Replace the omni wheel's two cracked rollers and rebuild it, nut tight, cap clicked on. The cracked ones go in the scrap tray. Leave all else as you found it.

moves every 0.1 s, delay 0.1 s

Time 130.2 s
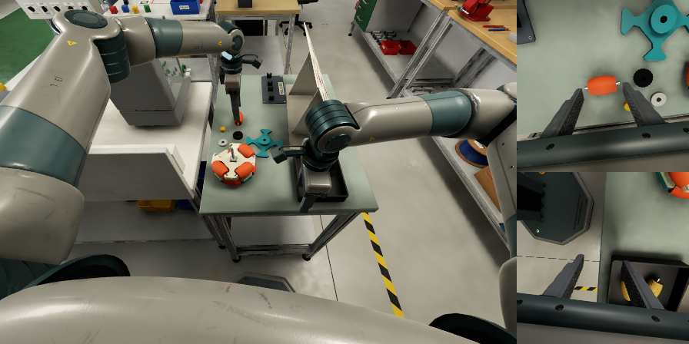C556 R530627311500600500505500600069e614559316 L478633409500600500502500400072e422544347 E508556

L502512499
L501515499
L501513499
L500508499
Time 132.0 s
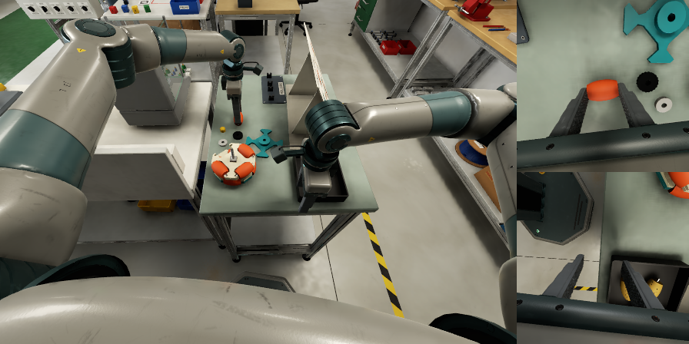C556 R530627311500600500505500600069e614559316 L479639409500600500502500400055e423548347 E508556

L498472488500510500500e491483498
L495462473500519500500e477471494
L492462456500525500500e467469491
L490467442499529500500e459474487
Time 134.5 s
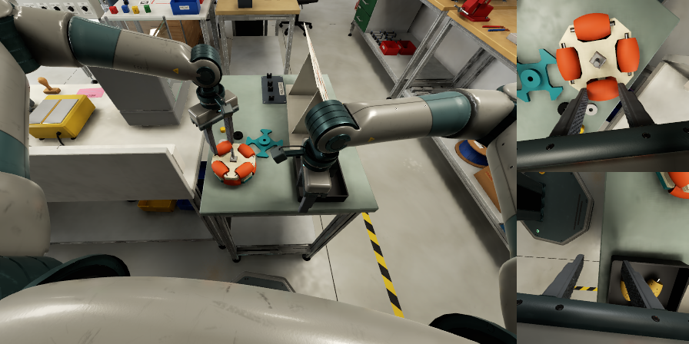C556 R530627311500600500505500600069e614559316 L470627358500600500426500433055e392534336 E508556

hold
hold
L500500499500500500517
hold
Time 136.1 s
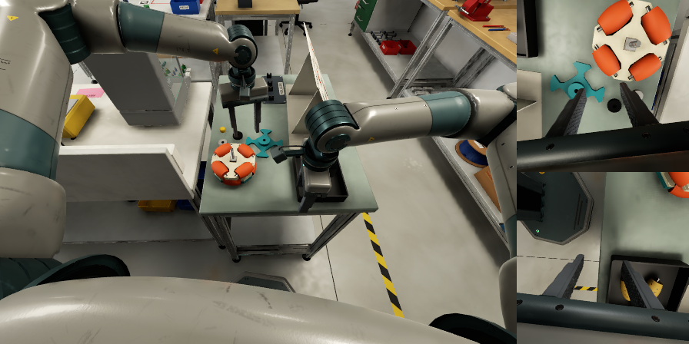C556 R530627311500600500505500600069e614559316 L491623371500600499402500478062e410533343 E508556

L539534522501530500500
L527535515501521500500
L516530509501512499500
L506519504
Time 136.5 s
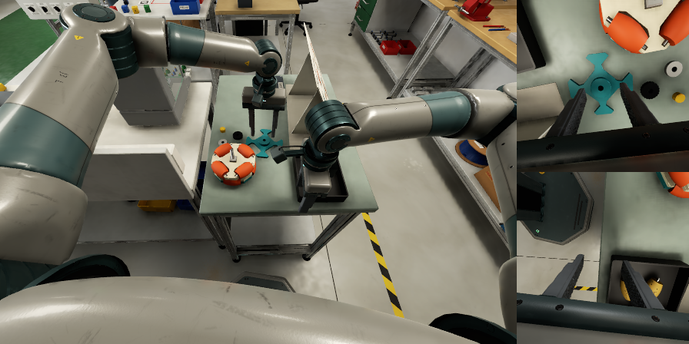C556 R530627311500600500505500600069e614559316 L505635378500600499401500512062e429544348 E508556

hold
hold
L499500498501500500500
hold
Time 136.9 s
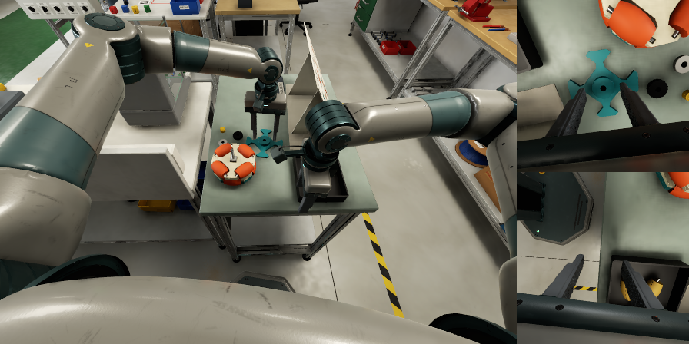C556 R530627311500600500505500600069e614559316 L505638379500600500401500513062e429546348 E508556

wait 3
L499499499
L498499500
hold
L499499499
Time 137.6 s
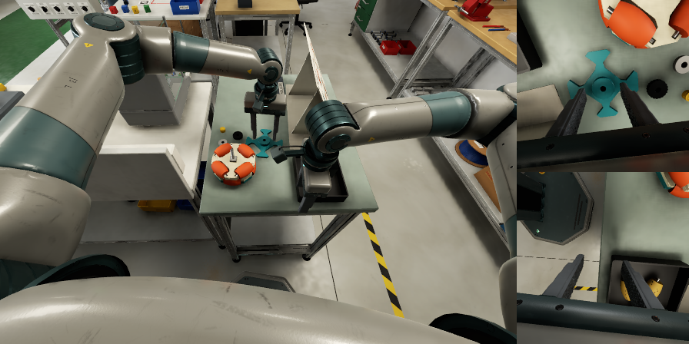C556 R530627311500600500505500600069e614559316 L505638379500600500401500513062e429546348 E508556

hold
hold
L500505498
L499510498
L499513497e505507501
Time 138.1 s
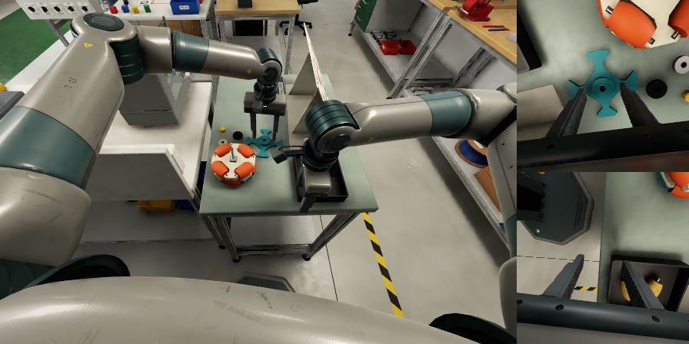C556 R530627311500600500505500600069e614559316 L505639379500600500401500513062e429547348 E508556

L499511498
L500507499
L500503499
hold
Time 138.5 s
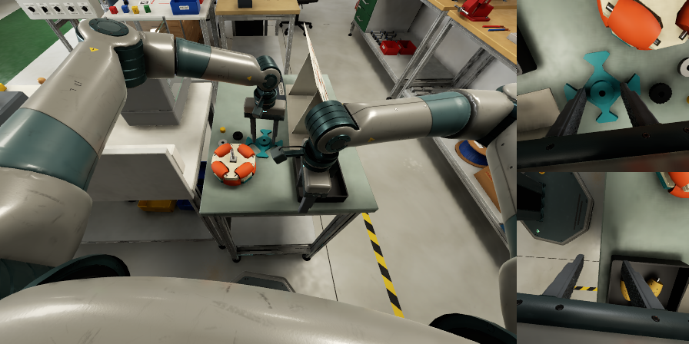C556 R530627311500600500505500600069e614559316 L505643379500600500401500513062e429548348 E508556

hold
L500499499500500500460
L500499499500500500460
L500499499500500500460
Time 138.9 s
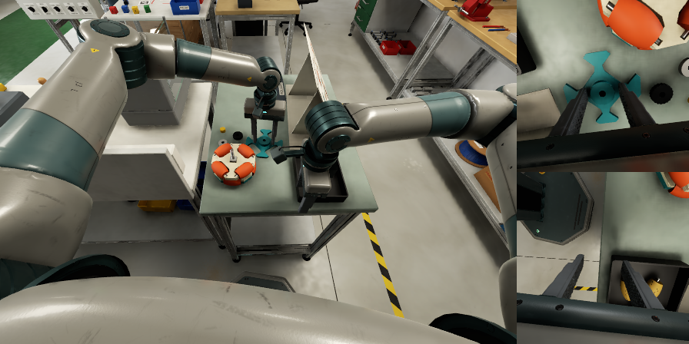C556 R530627311500600500505500600069e614559316 L505643379500600500401500513044e429548348 E508556

L500499499500500500490
L500499499500500500490
L500499499500500500490
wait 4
L499488499
L499477499
L500466499
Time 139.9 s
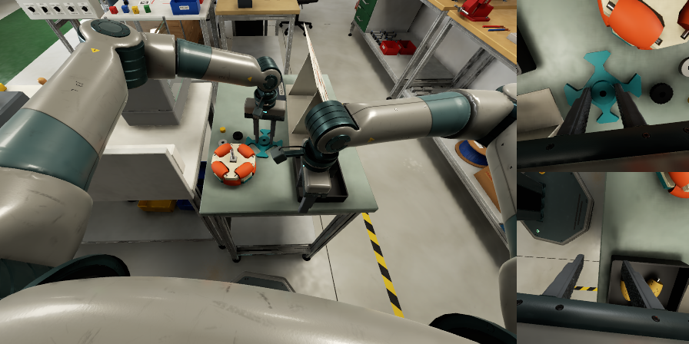C556 R530627311500600500505500600069e614559316 L505643378500600500401500513043e430548348 E508556

L499461498
L497451495500499500500
L493444491
L483446479500498500500
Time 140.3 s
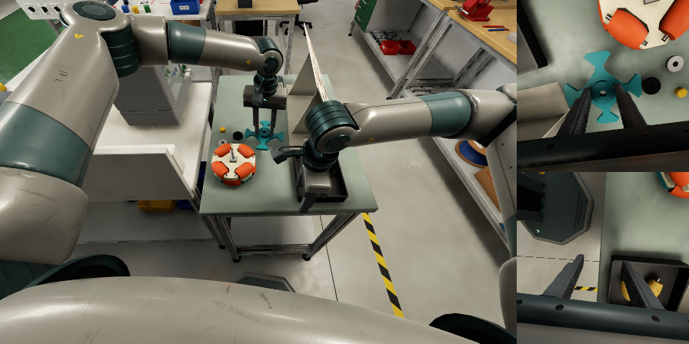C556 R530627311500600500505500600069e614559316 L504627378500600500401500512043e426537347 E508556

L472456466499497500500e467471490
L463468455499497500500e458476487
L458478450499497500500e455482485
L457488448499497501500e454489484
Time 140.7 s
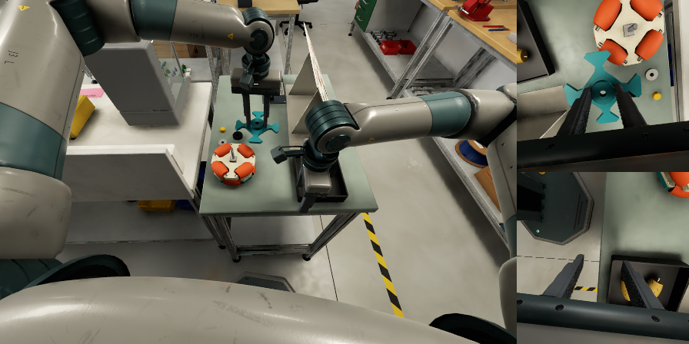C556 R530627311500600500505500600069e614559316 L497613369501600501400501509043e416529344 E508556

L458495449499497501500e455493483
L465503458
L475508468
L486508482
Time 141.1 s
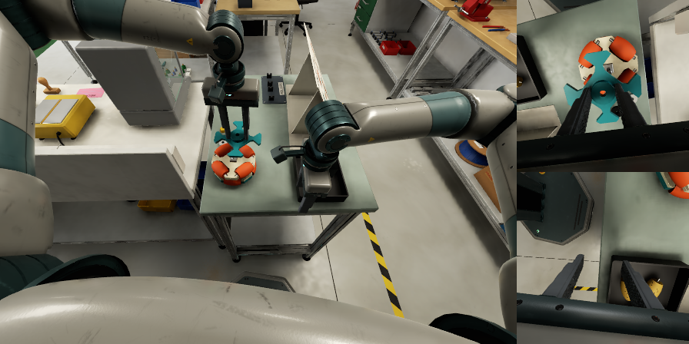C556 R530627311500600500505500600069e615559316 L481610351500600501400500506043e398526338 E508556

L494504492499499500500
L499501497
hold
hold
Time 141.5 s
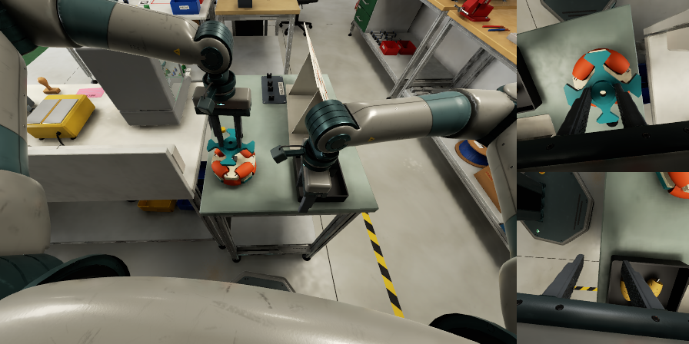C556 R530627311500600500505500600069e614559316 L479612347500600500400500505043e396527337 E508556

hold
hold
hold
L501499499
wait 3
L500501499
L500504499
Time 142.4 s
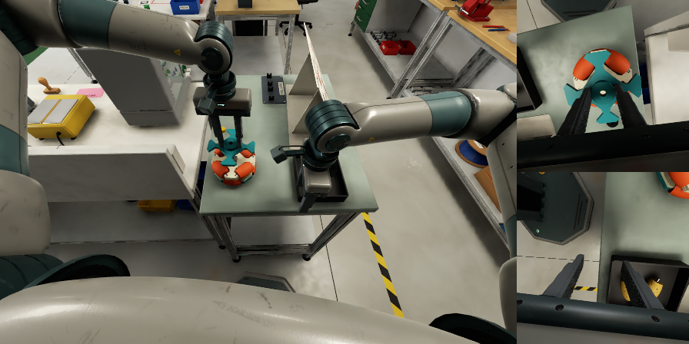C556 R530627311500600500505500600069e614559316 L479612347500600500400500505043e397527337 E508556

L500509499
L500513498
L500519498
L500524499
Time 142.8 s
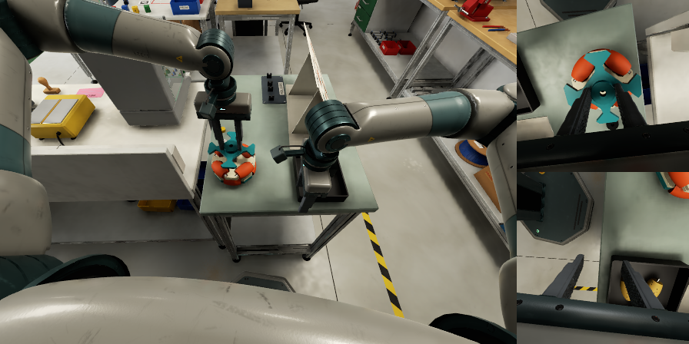C556 R530627311500600500505500600069e614559316 L479617347500600500400500505043e397530338 E508556

L500525499
L500522499e505513504
L500517498e505509503
L501513499
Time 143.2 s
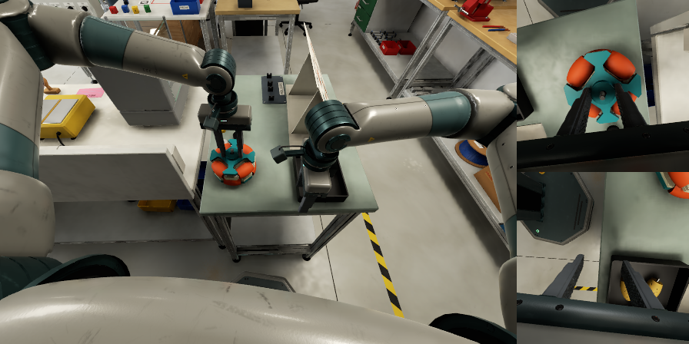C556 R530627311500600500505500600069e614559316 L479626347501600500400501505043e397535339 E508556

L500509498
L500504499
hold
hold
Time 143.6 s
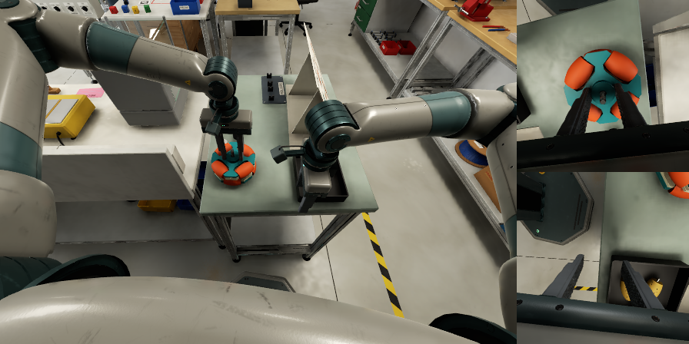C556 R530627311500600500505500600069e614559316 L479627347500600500400500505043e398535339 E508556

R491503508500500507500 L500500499500500500519
R482506517501500515500 L500498500500499500500
R476508525501500521500 L498485503500495499500
R475508526502500522500 L496472510500488499488
R474508527502500523500 L488472527500479500500
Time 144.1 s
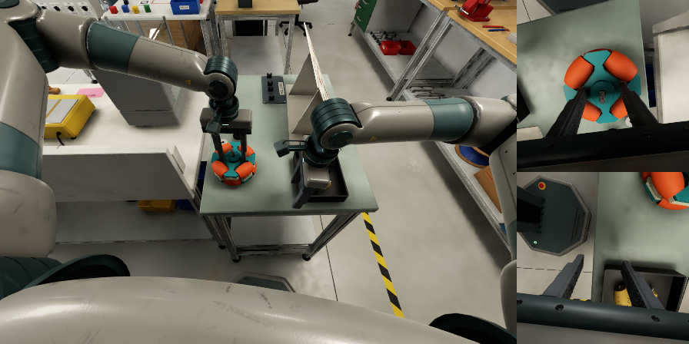C556 R524629317483599500505501600069e621566311 L478625348500600500400500502062e397533338 E508556

R473508527502500523500 L481484544500470500500
R474507529502500524500 L475502555500465500500e493503497
R474507529502500524500 L475517556500464500500
R476507529502500524500 L477531551501464500500
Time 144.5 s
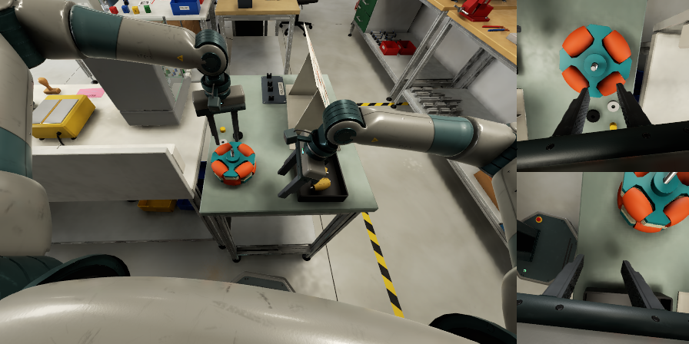C556 R516632326460592501504500600069e625574306 L473620361500600499404500472050e394533337 E508556

R477506528502500524500 L481539542501466501500
R478506529501501524500 L486540528501474501500
R480505530502501523500 L492535516501484500500
R483506529502501518500 L497522506
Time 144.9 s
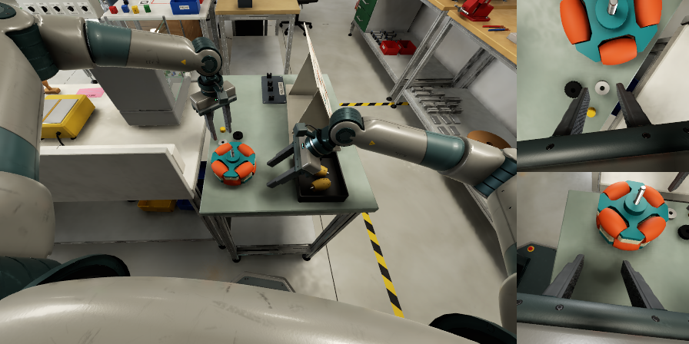C556 R507634336436577502504501600069e627585299 L466632377500600499423499436050e395539338 E508556

R487506526502501512500e490517499 L500510501
R492504518
hold
R500500502500500501500
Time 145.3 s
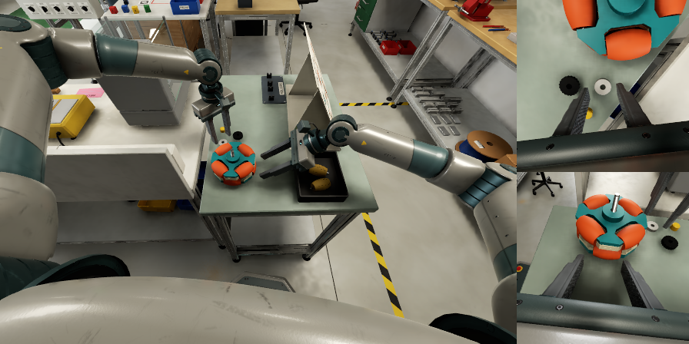C556 R502637346424565503505500600069e625592297 L465638379500600499427500431050e395543338 E508556

R500499499
hold
hold
hold
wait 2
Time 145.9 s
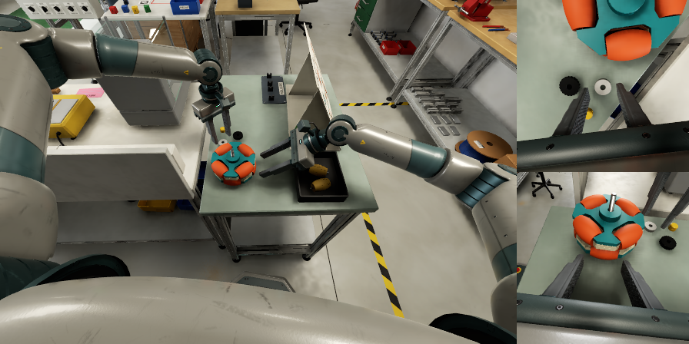C556 R502637346423564503505500600069e625592297 L465638379500600500427500432050e395543338 E508556

R499499499
hold
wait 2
L500507498
L500515498
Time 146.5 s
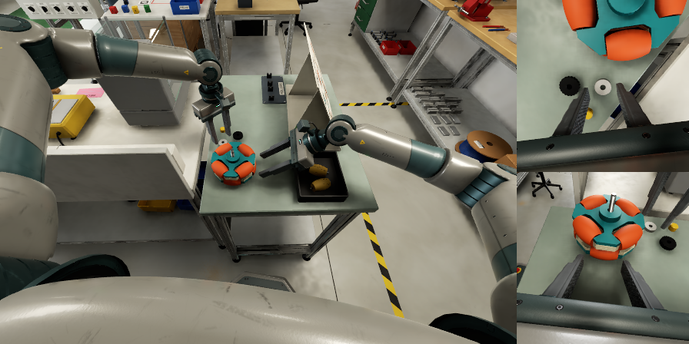C556 R502637346423564503505500600069e625592297 L465638379500600500427500432050e395543338 E508556

L500519498
L500517499
L500510499
hold
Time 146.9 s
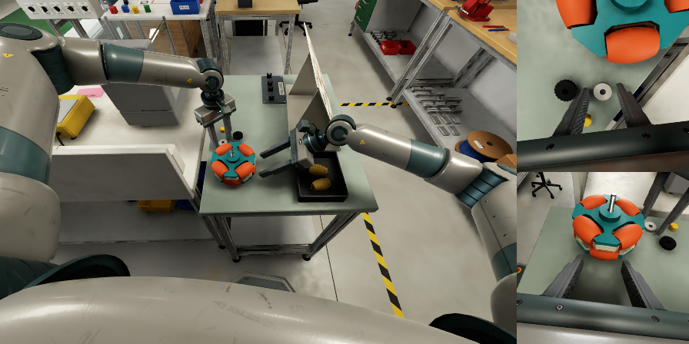C556 R502637346423564503505500600069e625592297 L465645378500600500427500432050e396547339 E508556

hold
hold
L500499499501500501460
L500499499500500501460
L500499499500500500465
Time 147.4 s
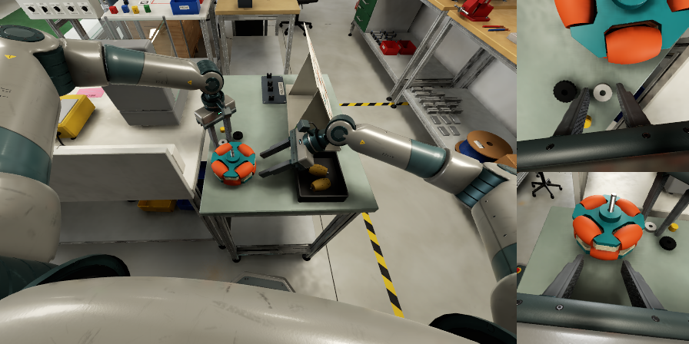C556 R502637346423564503505500600069e625592297 L465645378500600500427500432033e396547339 E508556

hold
hold
hold
L500486498500494500500
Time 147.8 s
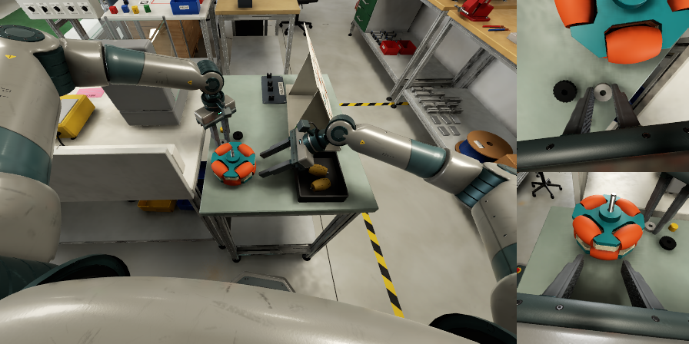C556 R502637346423564503505500600069e625592297 L465645378500600500427500432032e396547339 E508556

L501472497500487500500e499483499
L503454493500476500500
L506445486500468501500
L510442476500462501500
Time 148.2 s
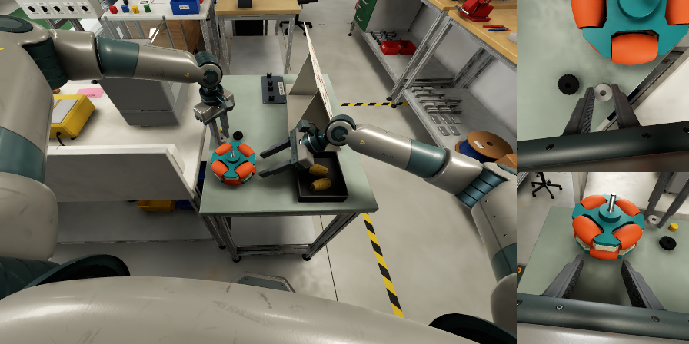C556 R502637346423564503505500600069e625592297 L466635377500600500441500419032e394539338 E508556

L514444468500460500500
L517451459499459500500e500468495
L520459453499458500500e505470497
L522471447499459500500e510474499
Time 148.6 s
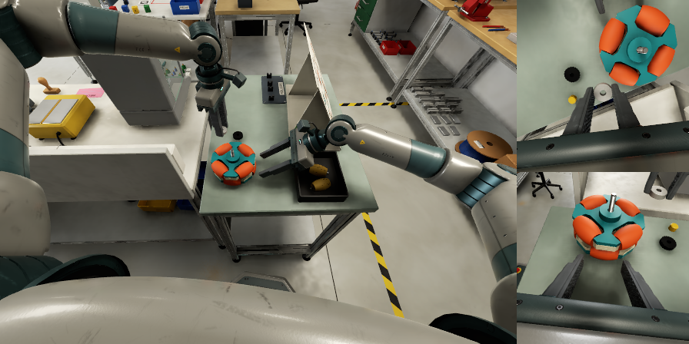C556 R502637346423564503505500600069e625592297 L470618368500600501480501402032e393530336 E508556

L523484446499462500500
L519500457499474500500
L512512472
L505514487499496500500
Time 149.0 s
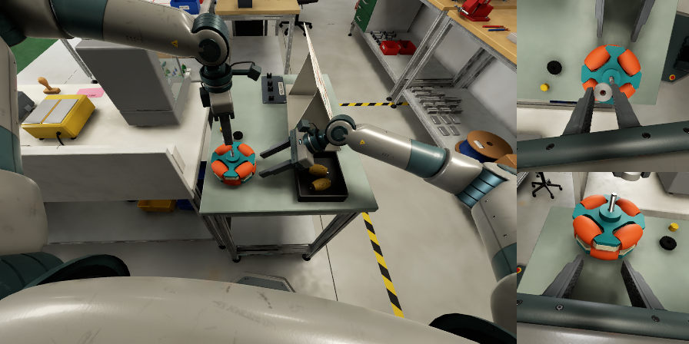C556 R502637347423564503505500600069e624592298 L478611350500600501527501404032e397523337 E508556

L502508494
hold
hold
hold
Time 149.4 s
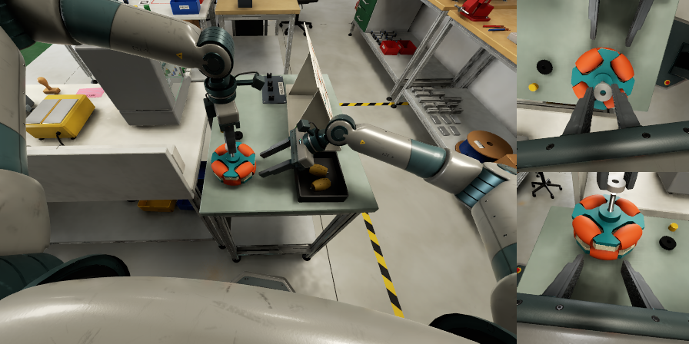C556 R502637346423564503505500600069e625592297 L479615347500600500528500404032e398524337 E508556

R495506499 L500502499
R489512499 L500505500
R484514499 L500509500
R484510500 L500511499
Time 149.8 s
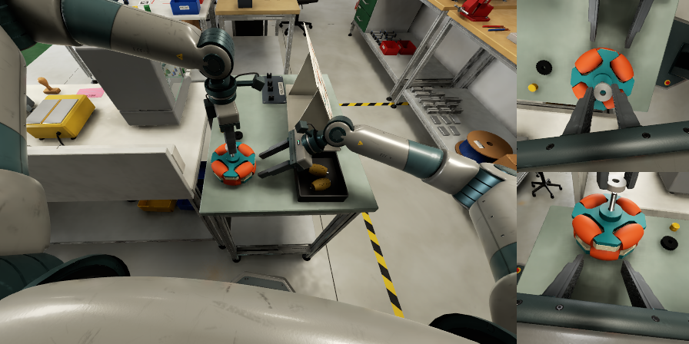C556 R500639346423564503504500600069e623593298 L479615348500600500528500404032e398525337 E508556

R488505500 L500516499
R494502499501500500460 L500519498
R499500499501500500460 L500519499
R500500499500500500460 L500515499
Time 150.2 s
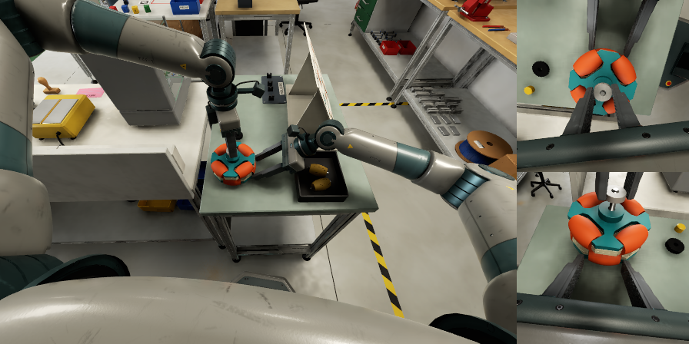C556 R496641347423564503504500600060e620596299 L479621348500600500528500404032e398528338 E508556

R500500498500500500490 L500508499
R499499498500500500490
R499499498500500500490 L500500499
hold
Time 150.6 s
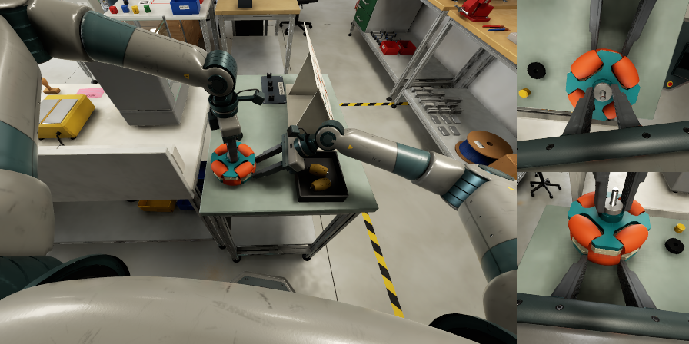C556 R496641347423564504505500600055e620596299 L479625348500600500528500404032e399531339 E508556

hold
hold
hold
L500500499500500500518
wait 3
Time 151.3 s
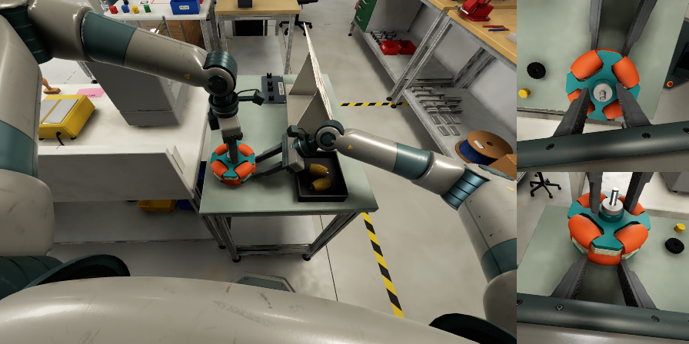C556 R496641347423564504505500600055e620596299 L479625348499600500528500404050e399531339 E508556

L500491498501499499500e501494499
L500478499e497485496
L500469507500491500506
L500468520500478500500
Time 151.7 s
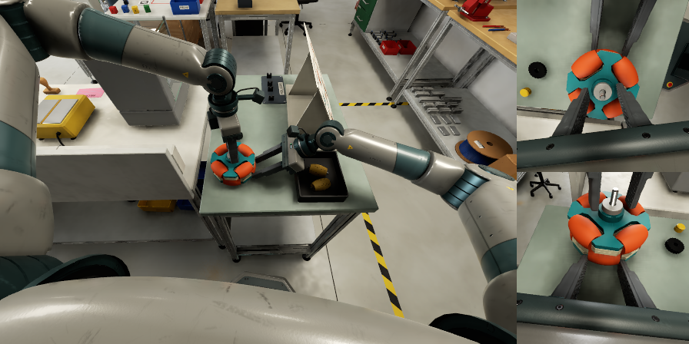C556 R496642347423564504505500600055e620596299 L479621348500600500529500404051e398527338 E508556

L500479535500465500500
L500493545500459500500
L500508549500458500500e515507508
L500517550500458500500e518511510
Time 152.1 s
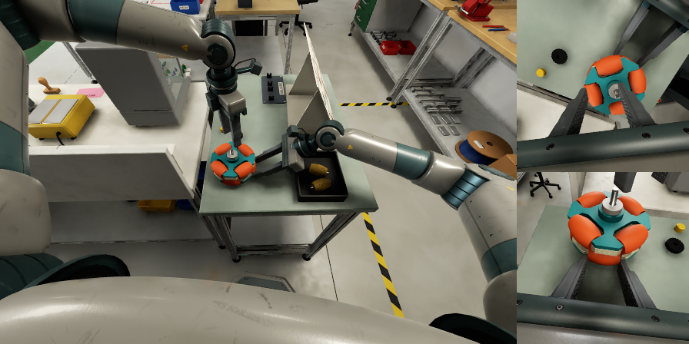C556 R496641347423564504505500600055e620596299 L479614358500600500560500420056e399525338 E508556

L501523548501459500500
L500528545501459500500
L500533541501459500500
L500538536501459500500
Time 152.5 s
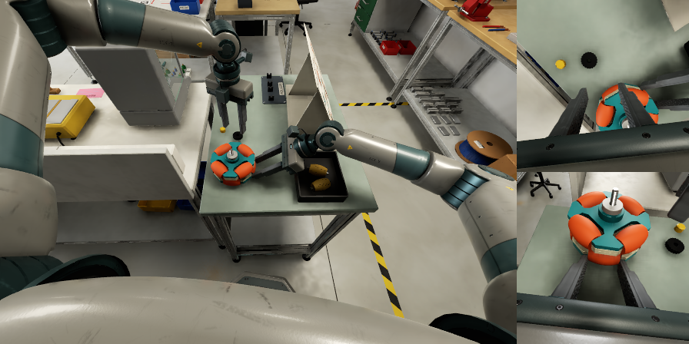C556 R496642346423564504505500600055e620596299 L479623377500600499594499465056e407532342 E508556

L500538527501466501500
L500534516502479500500
L500523508
L499512502
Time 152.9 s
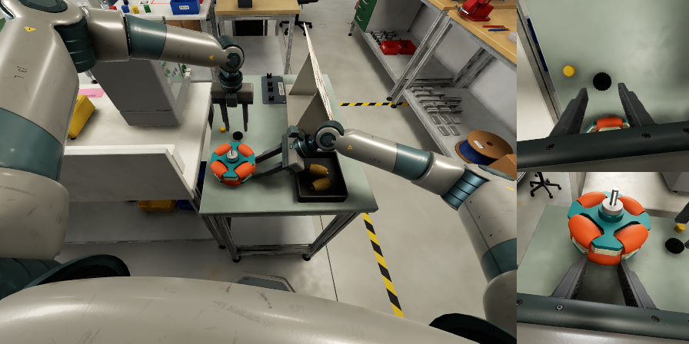C556 R496642346423564504505500600055e620596299 L479635386500600499600500501056e411538344 E508556

L500504500501500500500
hold
hold
hold
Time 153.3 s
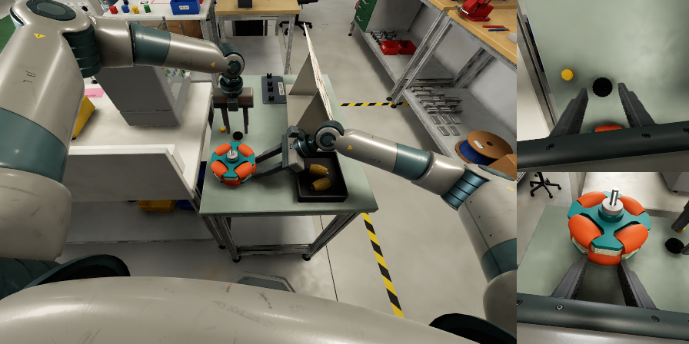C556 R496642346423564504505500600055e620596299 L479639387500600500600500503056e412540344 E508556

L499507499
L499514500
L499518500
L499516500
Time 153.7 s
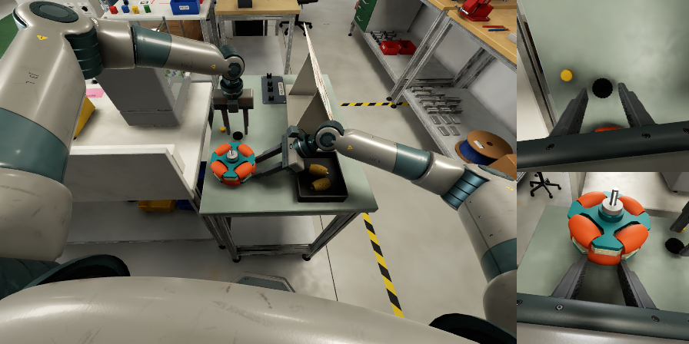C556 R496642346423564504505500600055e620596299 L479642387500600500600500502056e412543345 E508556

L499509499
hold
hold
hold
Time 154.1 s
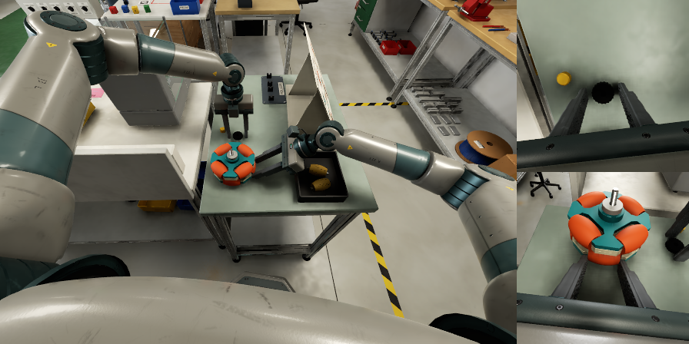C556 R496642346423564504505500600055e620596299 L479645387500600500600500502056e412544345 E508556

L500499499500500500460
L500499499500500500460
L500499499500500500460
L500499499500500500490
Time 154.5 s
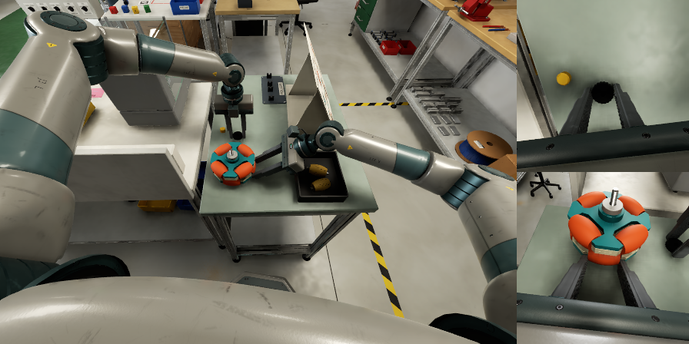C556 R496642346423564504505500600055e620596299 L479645387500600500600500502038e412544345 E508556

L500499499500500500490
L500499499500500500490
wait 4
L500486497500494500500e502490500
L500472495500485500500
L500455487500473500500
